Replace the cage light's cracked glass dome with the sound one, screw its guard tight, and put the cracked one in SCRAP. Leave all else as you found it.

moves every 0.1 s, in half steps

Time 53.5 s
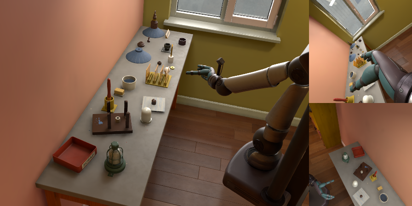C537 R560692571420522556559517579096t515488623i521606624m504606625r487607622l472604602e631624468

R503500500
B504502500
B515509500
R498500501 B529517500
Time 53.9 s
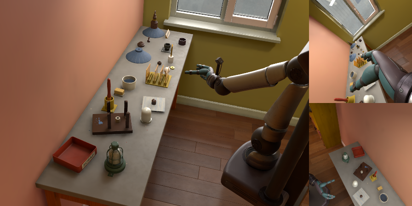C537 R557691571420522556559517579096t515488623i521606624m504606625r487607622l472604602e628624469

B541523500
B546526500
B545525500
B539522500
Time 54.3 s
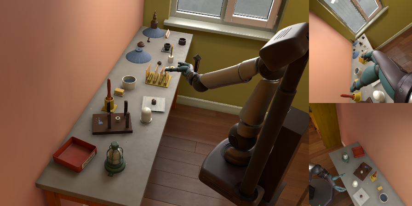C537 R533692576420522556559517579096t515488623i521606624m504606625r487607622l472604602e607624473

B528516500
B513507500
hold
hold
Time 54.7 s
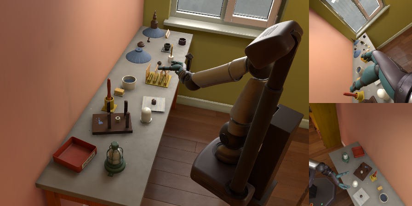C537 R527692577420522556559517579096t515488623i521606624m504606625r487607622l472604602e599624474

hold
hold
hold
hold
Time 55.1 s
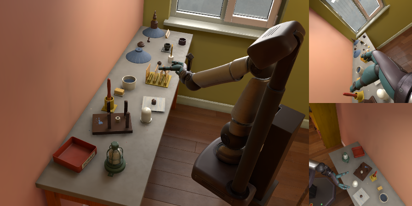C537 R528692577420522556559517579096t515488623i521606624m504606625r487607622l472604602e599624474

hold
hold
R503496500
R503488500e500488500
R503478500e498476501
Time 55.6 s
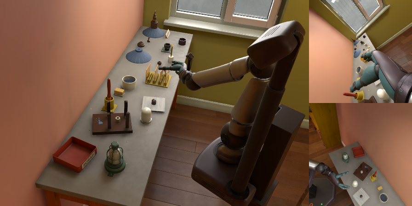C537 R528691577420522556559517579096t515488623i521606624m504606625r487607622l472604602e599624474

R500466500e500464503
R500456500e500458500
R500444500e504454495
R503440500e504452492
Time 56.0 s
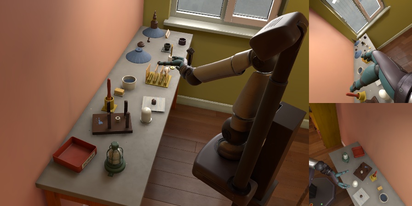C537 R528685577420522555559517579096t515488623i521606624m504606625r487607622l472604602e599617474

R503444500e504450495
R503448500e502450499
R502450499e500450500
R502448499e500450500
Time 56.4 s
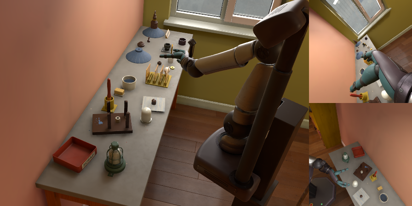C537 R528674577420522555559517579096t515488623i521606624m504606625r487607622l472604602e599608473

R502448499e500450500
R503450500e500450500
R503448500e500450500
R503450500e498448501
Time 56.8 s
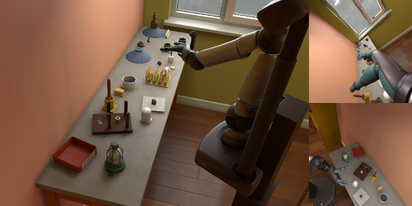C537 R528666577420522556559517579096t515488623i521606624m504606625r487607622l472604602e600599473

R501448502e498448501
R501448502e500450500
R500450500e500452500
R502454499e500452500
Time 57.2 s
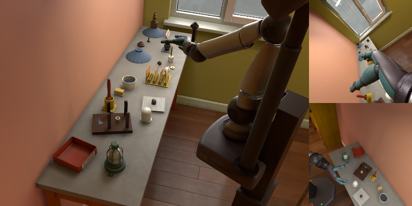C537 R528656577420522556559517579096t515488623i521606624m504606625r487607622l472604602e599590473

R502454499e500452500
R503452500e500452500
R503452500e500450500
R503450500e500450500
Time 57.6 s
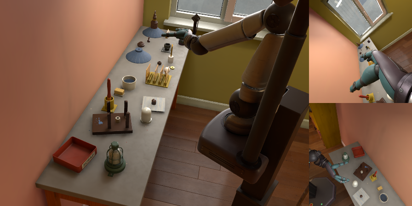C537 R528648577420522556559517579096t515488623i521606624m504606625r487607622l472604602e599582473

R502450499e500450500
R502448499e500450500
R502450499e498448501
R503456500e497448507
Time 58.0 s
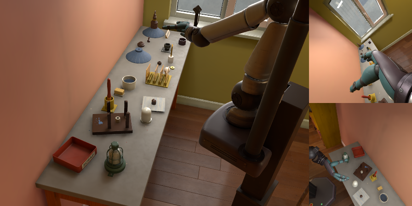C537 R528638577420522556559517579096t515488623i521606624m504606625r487607622l472604602e599573473

R501466502e494452512
R501478502e496468508
Re497484502
hold
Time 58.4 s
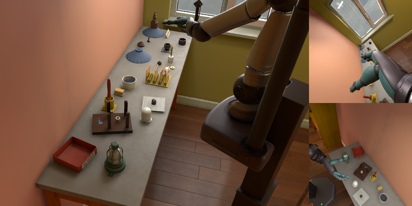C537 R528634577420522555559517579096t515488623i521606624m504606625r487607622l472604602e599566475

hold
hold
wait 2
Rr500497501
Ri501500500m501500500r500476499l501488505
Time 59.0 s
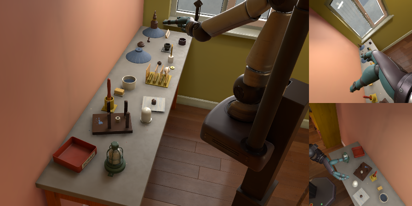C537 R528634577420522556559517579096t515488623i521606624m504606625r487606622l472604602e598566474

Ri502500500m502500500r501442481l505457504
Rr502439455l507437481
Ri502500500r502460450l505449457
Rl503476457
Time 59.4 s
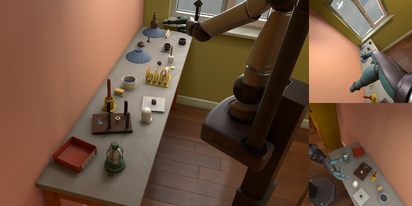C537 R528634577420522556559517579096t515488623i523605624m506606625r489540576l478538577e599566474

Rr501499488
Rr501500497l501501491
R499498496498504501500t500508501i500489501m500492500r501501495l500501495
R490498483492512506500t500512501i500485501m500488500
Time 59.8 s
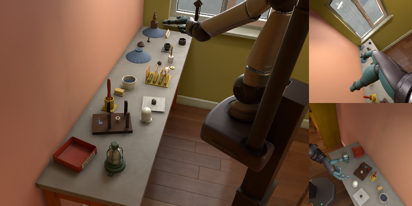C537 R528634577420522557560518578094t515492624i524599626m506602625r490540568l479539560e599566474

R479498468483524510500t500512501i500486500m500488500
R466502453475536513500t500512500i500489500m500488500
R461508442469544515500t500513500i500488500m500488500
R453518431462552520500t500513500i500488500m500488500
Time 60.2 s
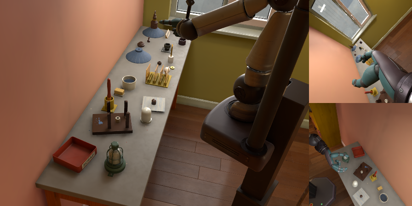C537 R522634569432525569573533559062t515508624i524583625m506587625r490540566l478539559e598566476

R440530417454564525500t500512500i500495500m501488500
R431542404445574530500t500504500i500496500m501495500
R425554396442580529500t500503500m500495500
R428562399442582529500t500499500i500499500m500499500
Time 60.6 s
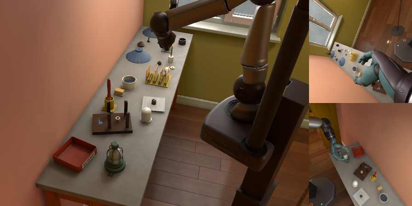C537 R511642553461540583581559509047t515515624i524577625m506578625r490540566l478539559e586567489

R429570405447582529500t501513498i499494499m500493498r500500498l501500499
R434576412449580529500t500503500i500498500m500498500r499500500l501500500
R439580418454578528500t501514498i499492499m500493498r500500498l500500499
R443584425457576529500t499495501i500503501m500502501r500500501l500500501
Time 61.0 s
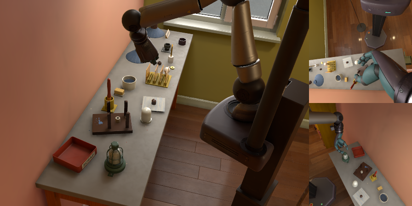C537 R500657537492562578561565455033t516524623i523572625m506572624r490540565l479539559e567574501

R447590430458576528500i500503500r500500501
R449594433460574526500e443546558
R450598437461574528500e459552576
R452600441464574528500e475558592
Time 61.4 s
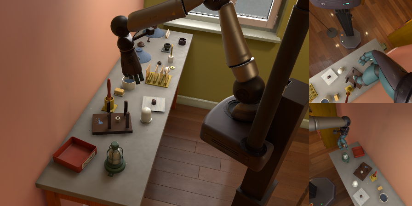C537 R491674524512579560522557421043t515517625i523576625m507576625r490540566l479539560e557582511

R458604444467574529500e485564599
R459606446468572528500e495570602
R461608446468572528500e501574600
R463608448469570529500e506580597
